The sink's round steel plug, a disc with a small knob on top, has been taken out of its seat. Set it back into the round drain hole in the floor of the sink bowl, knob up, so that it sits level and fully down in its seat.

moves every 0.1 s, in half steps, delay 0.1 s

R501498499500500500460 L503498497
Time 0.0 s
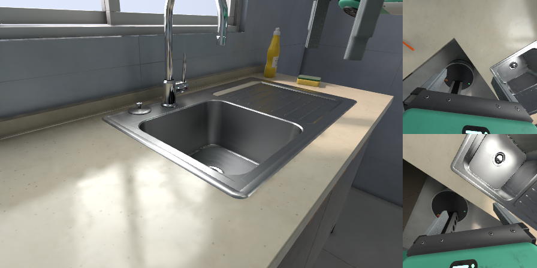C526 R548511350501600500495500600110e599483422 L494477282500600500495500600110e535435199

R494504503500500503460
R483512508500502506460
R469522517501504510468
R455532525501506513500
R442540532501508516500
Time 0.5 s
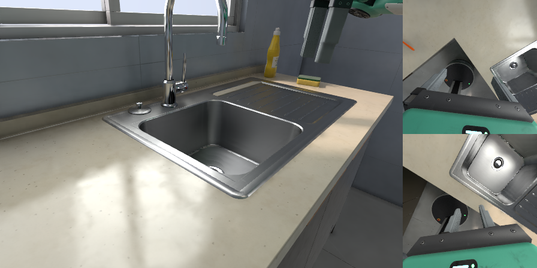C526 R542515353495600500497500600042e601483423 L494477282500600500495500600110e535435199

R430546538501510518500
R423550542501514521500
R420550545501516521500
R422548543503518520500
R425546543503518520500
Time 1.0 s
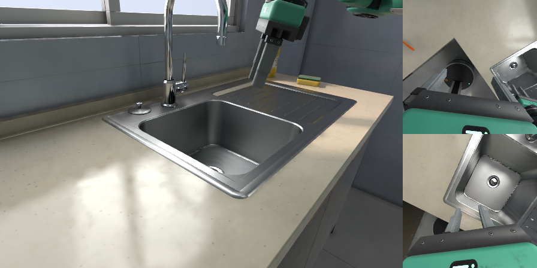C526 R521529364479598502509500600042e604484423 L494477282500600500495500600110e535435199

R432540539504518518500
R442532535504518516500
R452524528503518514500
R460518522503514511500
R476510513503510509500
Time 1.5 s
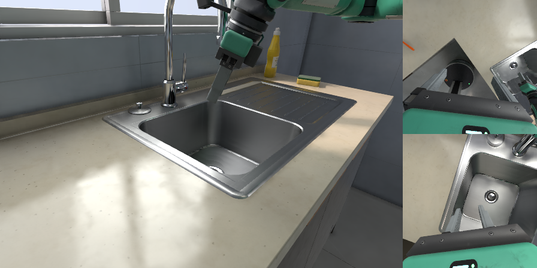C526 R505539373467594509526500597042e600487423 L494477282500600500495500600110e535435199

R490502504
R500498500
hold
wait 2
R503496497
R504494496
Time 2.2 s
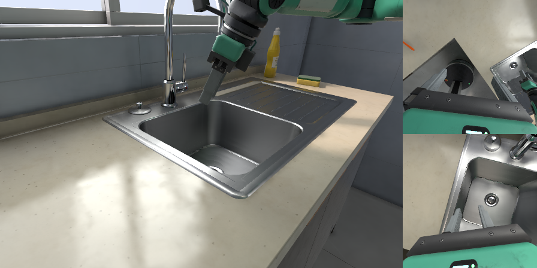C526 R502540374465593511529500596042e598488422 L494477282500600500495500600110e535435199

hold
hold
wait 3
Re496518496
hold
R501498499e497526497
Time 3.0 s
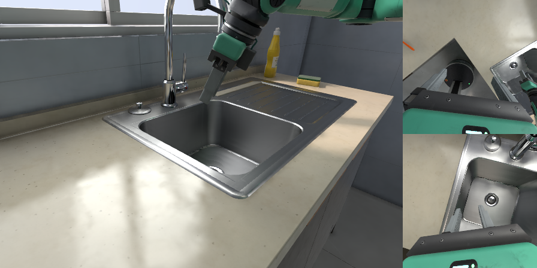C526 R502539374465593510529500596042e598489422 L494477282500600500495500600110e535435199

R500494497e496534496
Re494534494
R500498497e494534494
Re492540491
Re493546490
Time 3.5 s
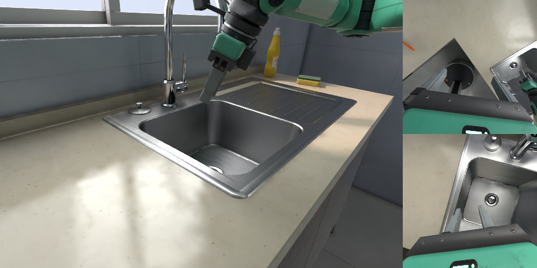C526 R502539374465593510529500596042e598496421 L494477282500600500495500600110e535435199

R503496497e493554487
R503496497e492564483
Re489572477
R501498499503500500500e487580473
Re483584466
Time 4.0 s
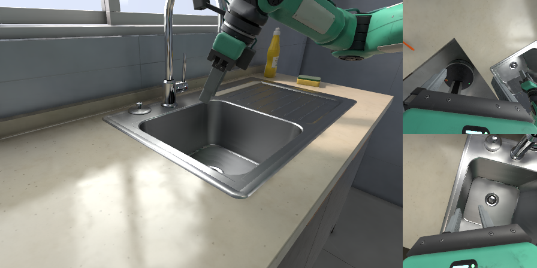C526 R502539374465593510529501596042e597511418 L494477282500600500495500600110e535435199

R500496497e480586460
Re481584455
Re478578452
Re486552466
R501498499
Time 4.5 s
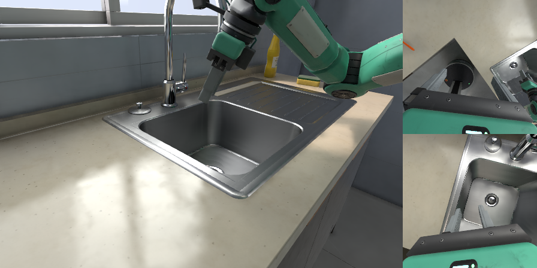C526 R502539374465593510529500596042e593533407 L494477282500600500495500600110e535435199

hold
hold
hold
R487498504501502504500e496492504
R470500513501506507500e494478511
R453500524501512510500e482482504
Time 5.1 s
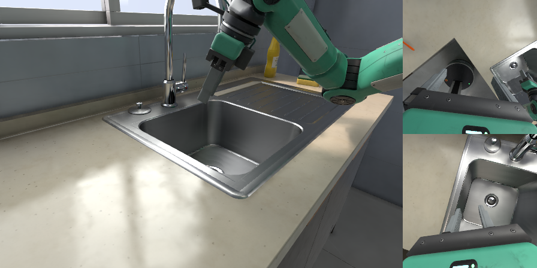C526 R501539375464593511529500596042e592534406 L494477282500600500495500600110e535435199

R439500532504516513500
R429502536506522514500
R423504539507528513500
R429504536507532513500
R438504534506534511500
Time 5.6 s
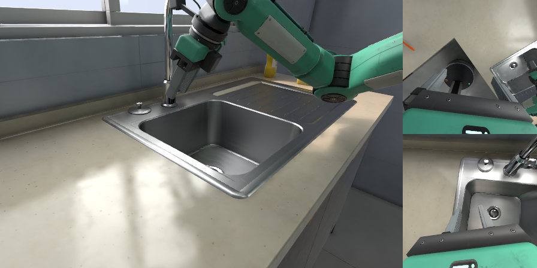C526 R483541383458588522546500589042e584533404 L494477282500600500495500600110e535435199

R449506531506534509500
R457508525506534506500
R463508522504534504500
R469508520503536506500
R473508518501536504500
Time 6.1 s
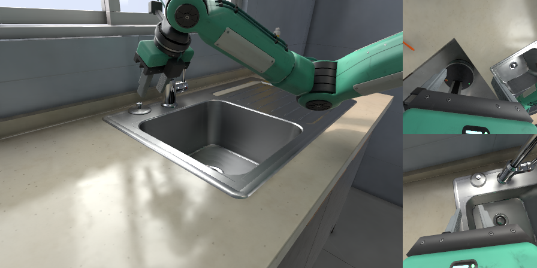C526 R469544391463585538572500570042e571536395 L494477282500600500495500600110e535435199

R477508517501534501500
R480506517501534501500
R480508517501534501500
R481508518500534500500
R481508521500536500500
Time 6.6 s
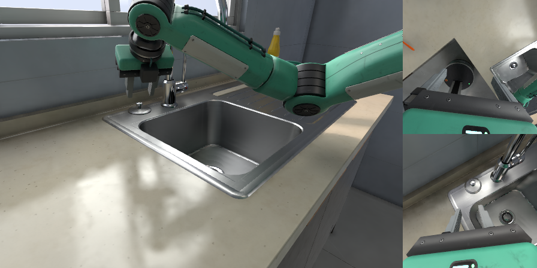C526 R462547396477584549591500542042e560536386 L494477282500600500495500600110e535435199

R481508524500536503500
R483508525499534501500
R484506527499534501500
R484506527499534501500
R487508530499534501500
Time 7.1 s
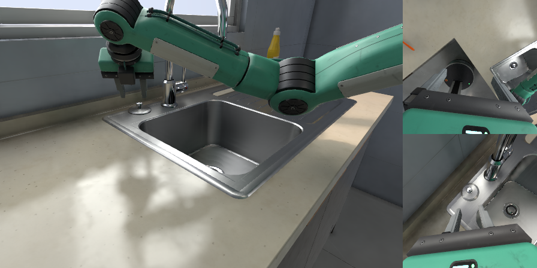C526 R456550403495585553600500510042e549532378 L494477282500600500495500600110e535435199

R488506531499532501500
R490506527499528501500
R491504525499524501500
R494502523499520501500
R497500520499516501500
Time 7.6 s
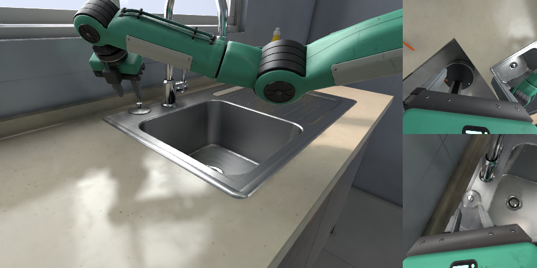C526 R452553411510586551598500481042e539523371 L494477282500600500495500600110e535435199

R498500513499512501500
R500500506499508501500
R501496501
R503496500
hold
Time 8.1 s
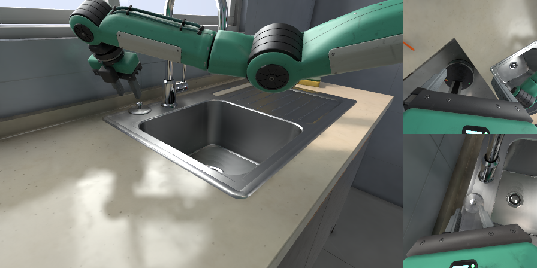C526 R451554414515586548596500471042e534517369 L494477282500600500495500600110e535435199

hold
R510508504
R518518513
R521526519
R521528519
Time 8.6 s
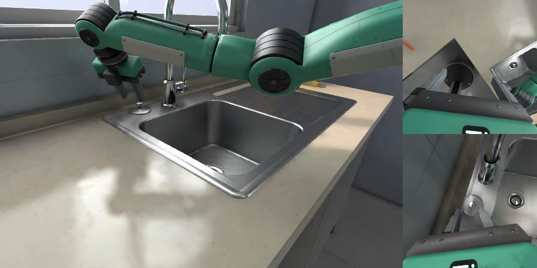C526 R453557417514586548596500471042e536519370 L494477282500600500495500600110e535435199

R518526516
R513518513
R508512509
R507506504
hold
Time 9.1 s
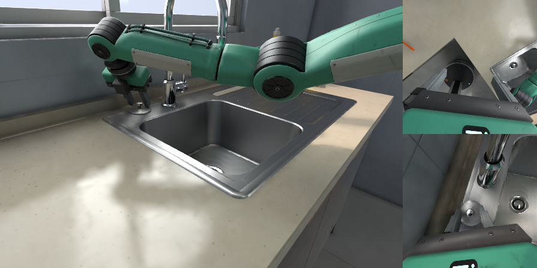C526 R456563421514586548596500471042e539522373 L494477282500600500495500600110e535435199

hold
R503496497500500500460
R503496497500500500460
R503496497500500500469
hold
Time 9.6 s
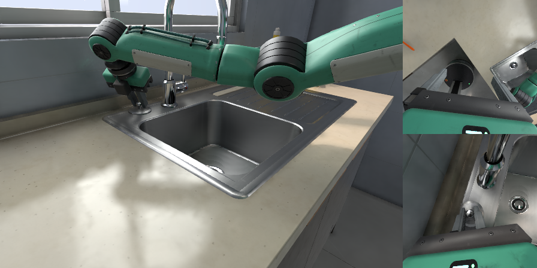C526 R456564421514586548596500471019e539522373 L494477282500600500495500600110e535435199

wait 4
R504496496
hold
hold
hold
R499482490
R497470480503498500500
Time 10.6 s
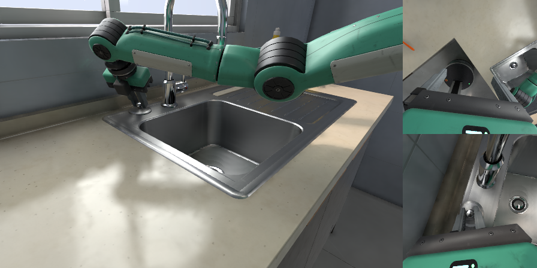C526 R456564421514586548596500471019e539523373 L494477282500600500495500600110e535435199

R496456467506492497500
R499450462509486497500
R506450463511478497500
R516460468516470496500
R520470472517468497500
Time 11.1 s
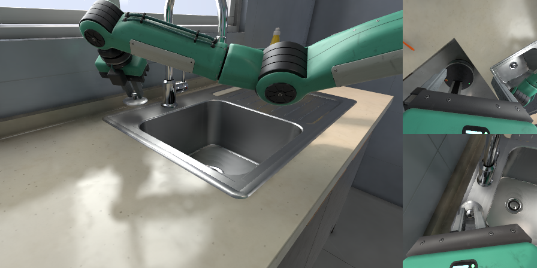C526 R455553413510583555598500482019e542526374 L494477282500600500495500600110e535435199

R523476478517468497500
R524482482518468499500
R526488483517468500500
R527492485516468502500
R531496486516466502500e560514544
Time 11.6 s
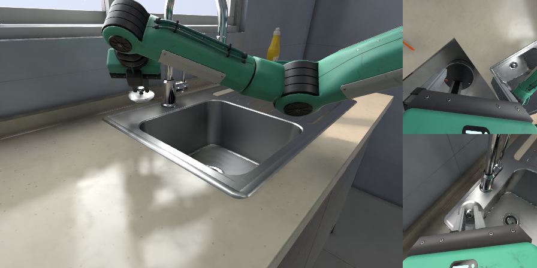C526 R461548408491573568599500513019e555535383 L494477282500600500495500600110e535435199

R534502486513466502500
R535508488510466501500
R538516488507464501500
R543522489506464503500
R547532490501464501500
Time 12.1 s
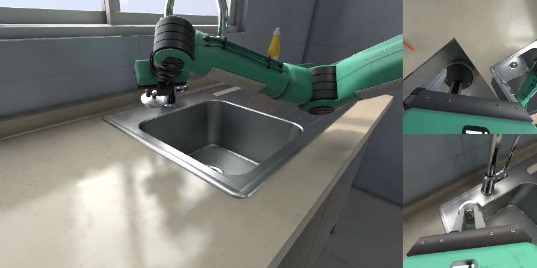C526 R470550405466565568590499545019e574538396 L494477282500600500495500600110e535435199

R551542489499464499500
R555552490496464496500
R558562493493464493500e589456547
R558568496490466490500
R558570496490466487500
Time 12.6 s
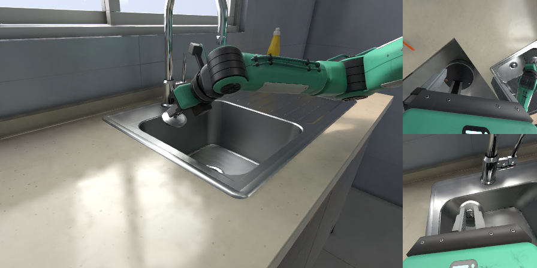C526 R484563403446566552569500572019e600531410 L494477282500600500495500600110e535435199

R557570498489466486500
R554570500490468484500
R551566503492470483500
R548562503492472483500
R541554505493474484500
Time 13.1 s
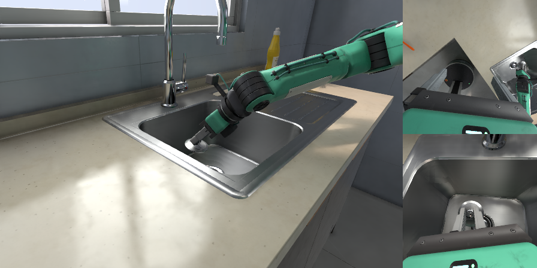C526 R498582404443577529544499590019e614515419 L494477282500600500495500600110e535435199

R532546504494480486500
R525534503496484487500
R521526504496488490500
R516518504499492493500
R510510501499494496500
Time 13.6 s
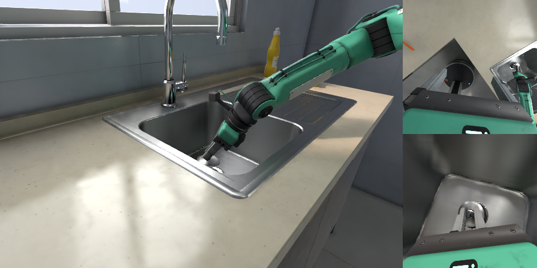C526 R506595406449585514527500596019e615506421 L494477282500600500495500600110e535435199

hold
R504498499
hold
hold
R503514500
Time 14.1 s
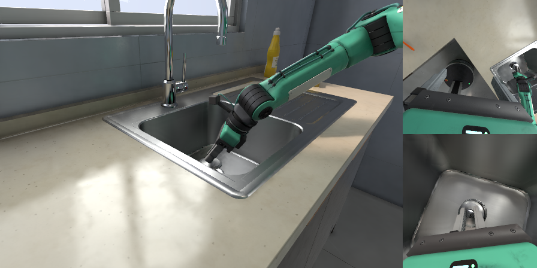C526 R507596406451586512524500597019e614505421 L494477282500600500495500600110e535435199

R503532503501500499500
R503538503
R503534500
R503524500
R503514497
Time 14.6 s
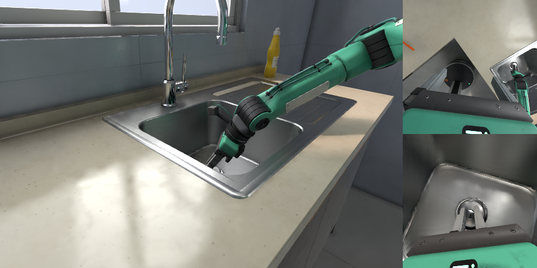C526 R508605407452587512524500597019e615514419 L494477282500600500495500600110e535435199

R503504497
hold
hold
R501500499500498500510
R501500499500498500509
hold
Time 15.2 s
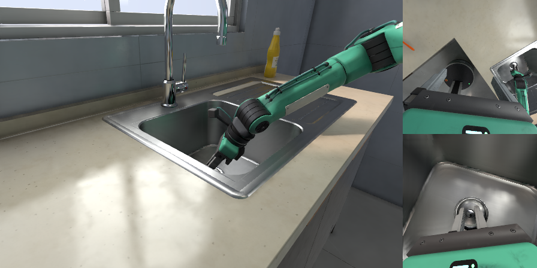C526 R508607407451586512524500597029e615516418 L494477282500600500495500600110e535435199

hold
R503488497
R503472497
R503454497
R504438496
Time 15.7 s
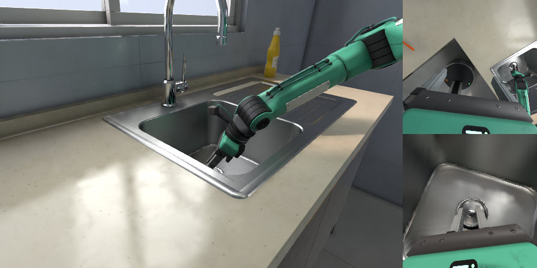C526 R508603406451586512524500597028e615513419 L494477282500600500495500600110e535435199

R506428494500500500524
R506424492
R506424489
R509420483e431332498
R513410479e441338483
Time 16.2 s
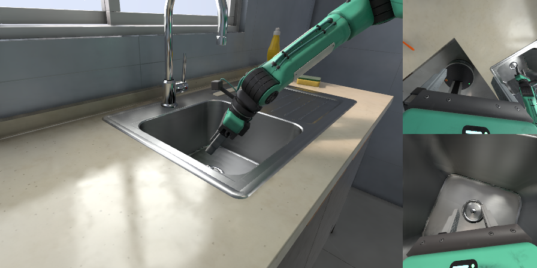C526 R508584405451586512524499597052e609486424 L494477282500600500495500600110e535435199

R514410483 L503498497
R516424485499502499500
R513438485
R510450485
R506470489
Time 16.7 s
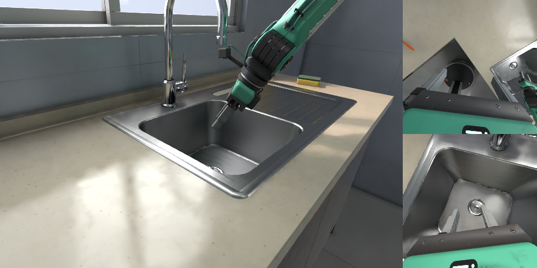C526 R511564400451586513524500597052e601453418 L494477282500600500495500600110e535436199

hold
R503498500
hold
hold
hold
